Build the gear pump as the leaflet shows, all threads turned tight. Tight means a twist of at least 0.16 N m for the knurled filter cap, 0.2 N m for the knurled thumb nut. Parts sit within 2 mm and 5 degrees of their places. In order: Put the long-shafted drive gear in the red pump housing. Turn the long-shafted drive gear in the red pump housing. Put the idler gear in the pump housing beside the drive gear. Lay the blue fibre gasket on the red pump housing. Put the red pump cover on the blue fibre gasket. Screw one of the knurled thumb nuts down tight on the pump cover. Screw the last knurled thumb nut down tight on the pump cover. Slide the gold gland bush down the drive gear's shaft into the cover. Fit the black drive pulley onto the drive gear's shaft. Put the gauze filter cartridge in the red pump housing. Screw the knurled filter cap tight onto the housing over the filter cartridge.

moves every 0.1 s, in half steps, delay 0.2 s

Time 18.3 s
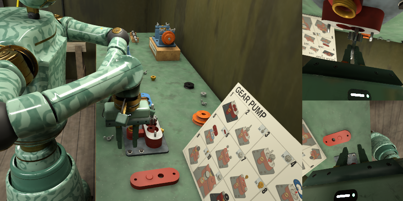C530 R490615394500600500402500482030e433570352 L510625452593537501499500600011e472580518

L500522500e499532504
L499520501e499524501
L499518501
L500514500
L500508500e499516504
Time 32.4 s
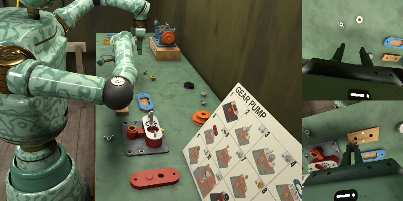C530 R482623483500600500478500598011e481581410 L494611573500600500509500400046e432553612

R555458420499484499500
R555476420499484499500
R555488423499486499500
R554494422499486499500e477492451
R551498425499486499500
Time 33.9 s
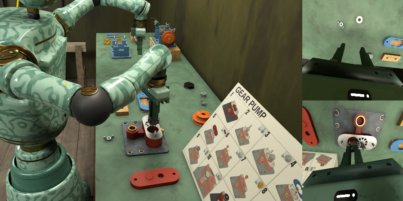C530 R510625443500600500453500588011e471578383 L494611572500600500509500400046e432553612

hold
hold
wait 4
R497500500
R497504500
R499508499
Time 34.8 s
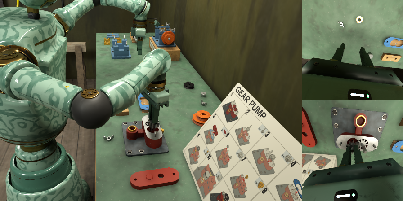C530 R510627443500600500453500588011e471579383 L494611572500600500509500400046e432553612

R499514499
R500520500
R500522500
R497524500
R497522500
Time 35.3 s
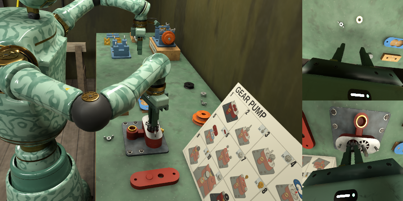C530 R510632443500600500453500588011e471582383 L494611572500600500509500400046e432553612

R500520500
R500512500
hold
hold
hold
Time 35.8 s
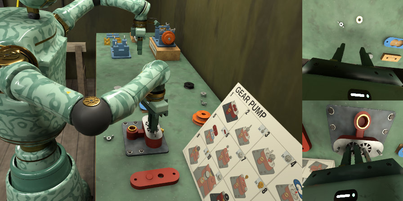C530 R510636443500600500453500588011e470584383 L494611572500600500509500400046e432553612

R499500499500500500510
hold
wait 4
R500492500
R500480500
R499456501
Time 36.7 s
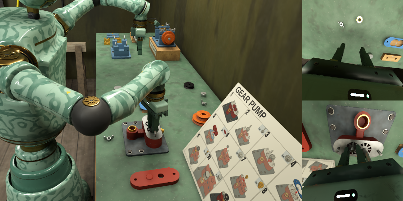C530 R509636443500600500453500588021e470584383 L494611572500600500509500400046e432553612

R497438500500500500540
R499432501500500500540
R500438506500498500540
R494446533503486500521
R487452567506474500500
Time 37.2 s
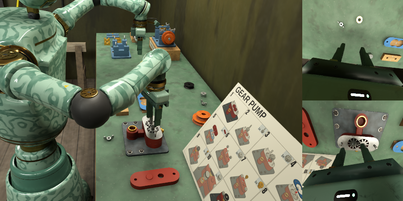C530 R510625441500600498454502589067e471576383 L494611572500600500509500400046e433553612

R486470591506462500500
R490500592504450501500
R490504595504444501500
R485500604503442500500e528500581
R482498610501440499500
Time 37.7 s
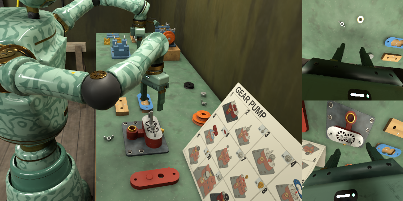C530 R508619460500600499427501569078e478572398 L494611573500600500509500400046e432553612

R485504607501440499500
R488520604503440500500
R486538602501442501500
R485552598500446500500
R486556588501452499500
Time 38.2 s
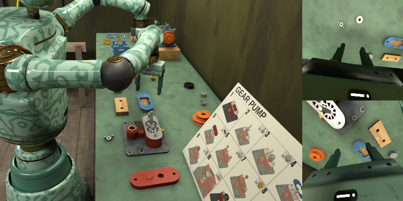C530 R505621488500600500402500521078e483572422 L494611572500600500509500400046e433552612

R490550567501462499500
R493540548501472499500
R497524527501484499500
R498512511501492499500
R500504503
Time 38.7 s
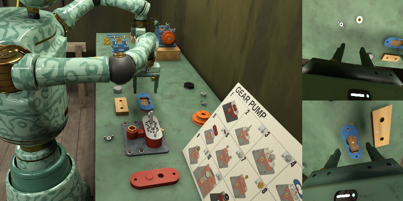C530 R502634506500600499401500485078e482577438 L494611572500600500509500400046e432552612

hold
hold
hold
hold
R500504500500500500496
R500514500
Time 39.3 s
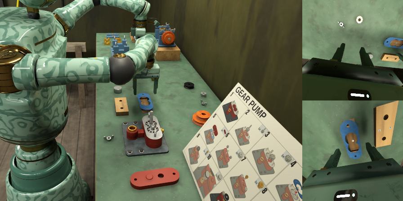C530 R502635507500600500402500483078e482577438 L494611572500600500509500400046e432552612

R500528500500500500496e500526500
R500538500
R500538500500502500496
R497528500
R497516500500500500500
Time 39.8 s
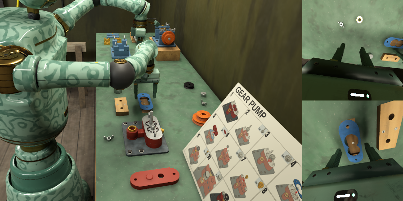C530 R503642507500600500401500483067e481583439 L494611572500600500509500400046e432553612

R499510499
hold
hold
R499498501500500500497
hold
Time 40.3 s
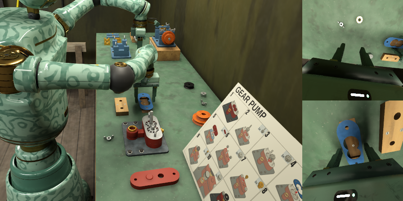C530 R503645507500600500401500483067e481585439 L494611572500600500509500400046e432553612

R499498499500500500496
R499498499500500500496
hold
R500500500500500500496
hold
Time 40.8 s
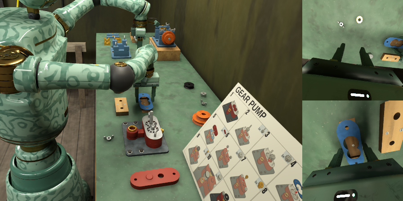C530 R502645507500600500401500483060e481584439 L494611572500600500509500400046e432553612

R499500499500500500496
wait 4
R499492499
R500482497
R502460483
R503440465
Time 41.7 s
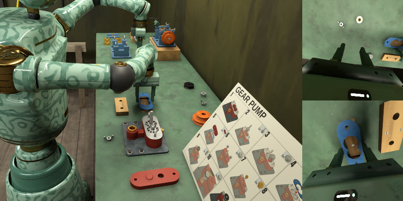C530 R502644507500600500401500483057e481584439 L494611572500600500509500400046e432553612

R508424436
R510422413
R512426399
R511436395
R510456392500498500500e485476404
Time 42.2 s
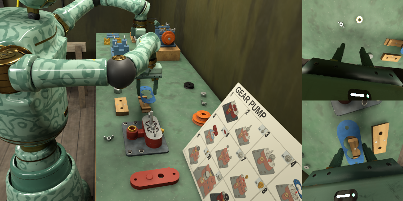C530 R504625489500600500401500483057e483572421 L494611572500600500509500400046e432553612

R512476391e480490404
R512490391e477498413
R511496395e473496420
R508500406497500500500
R507504422
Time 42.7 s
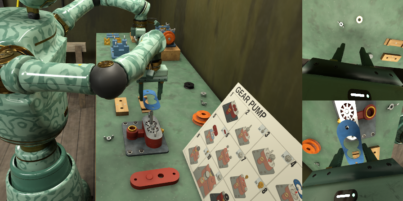C530 R507619462500600501402500482057e477568396 L494611572500600500509500400046e432553612

R505518442
R503532462
R502538480
R501534493
R499524499
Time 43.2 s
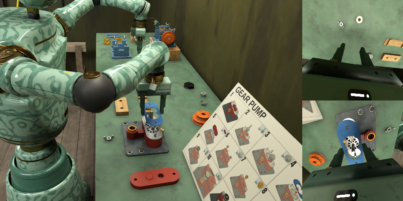C530 R509624448500600500402500482057e472570386 L494611572500600500509500400046e432553612

R497512500
hold
R500502500
R500500500
hold
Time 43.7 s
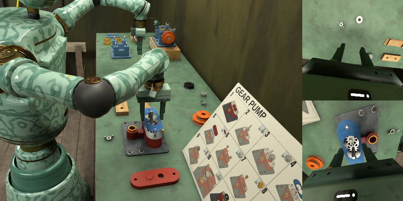C530 R509628448500600500402500482057e472573386 L494611572500600500509500400046e432552612

hold
R500500500
R500502500
R500508500
R500512500
R500518500
R500524500
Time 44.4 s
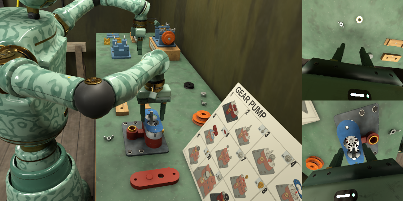C530 R509630448500600500402500482057e472574386 L494611572500600500509500400046e432553612

R497526500
R497524500
R499516499
R500508500
hold
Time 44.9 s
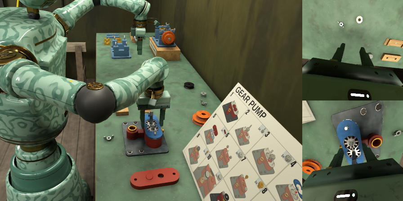C530 R509636448500600500402500482057e472577386 L494611572500600500509500400046e432553612

hold
hold
R499502499500500500513
hold
hold
hold
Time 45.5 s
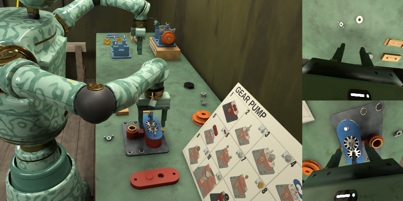C530 R509637448500600500402500482070e473577386 L494611572500600500509500400046e432553612

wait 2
R500490500
R500478497500502500508
R499466483500514500500
R500462465500530500500
R501472438500552500500
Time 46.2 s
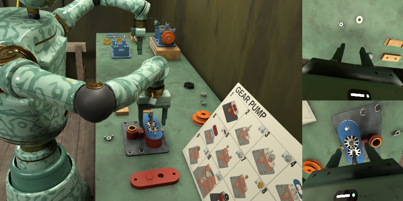C530 R509634447500600500401500484079e472576386 L494611572500600500509500400046e432553612

R501488414500572500500
R504498399500584500500
R502504395500588500500
R501512394500588500500
R501520394499588501500
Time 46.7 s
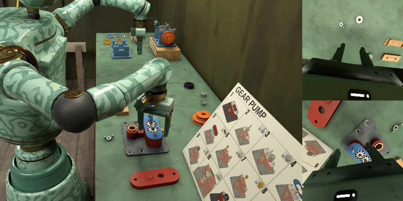C530 R510630424500600500413500549078e461576371 L494611572500600500509500400046e432553612

R501526402497582500500
R503526412499576499500
R502522431499560499500
R501516449500542500500
R499510472500524500500
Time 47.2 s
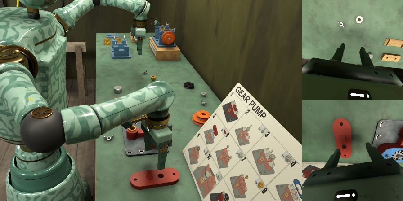C530 R510636400500600500466500594078e450580361 L494611572500600500509500400046e432553612

R498504487500512500500
R498500496
hold
R500500500
hold
hold
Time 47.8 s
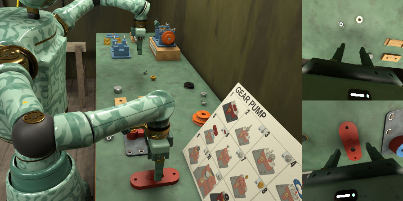C530 R510637396500600501478499598078e448581360 L494611572500600500509500400046e432553612

hold
R501504499
R503514497
R503528497500498500500
R501538499
R501536499
R500528500
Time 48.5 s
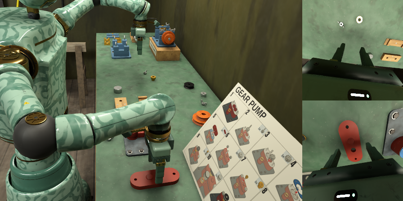C530 R511642396500600500477500597078e448583360 L494611572500600500509500400046e432553612

R500518500
R499510501
hold
hold
R499498499500500500460
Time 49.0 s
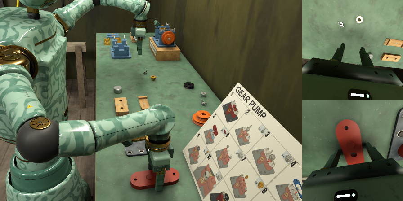C530 R511647395500600500477500597078e449585360 L494611572500600500509500400046e432553612

R499498499500500500460
R499498499500500500460
R500498500500500500490
R500498500500500500490
R500498500500500500490
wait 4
R499490501
R499478504500496500500
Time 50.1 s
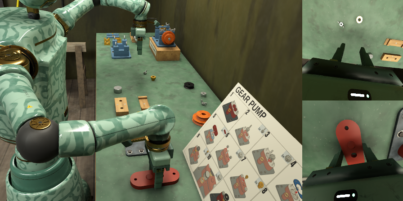C530 R511647395500600500477500597058e449585360 L494611572500600500509500400046e432553612

R499452521500484500500
R499428540499468499500
R498408567499446499500
R496404589500428500500
R495410602501418501500
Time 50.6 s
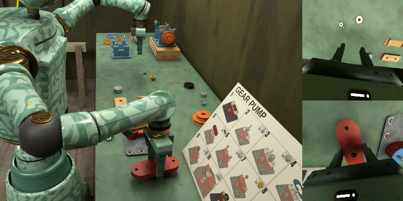C530 R511637401500600500461500592058e450581361 L494611572500600500509500400046e432552612

R494422604500416500500
R492440605501414499500
R494460604501416499500
R493480598501420501500
R493490589501426501500
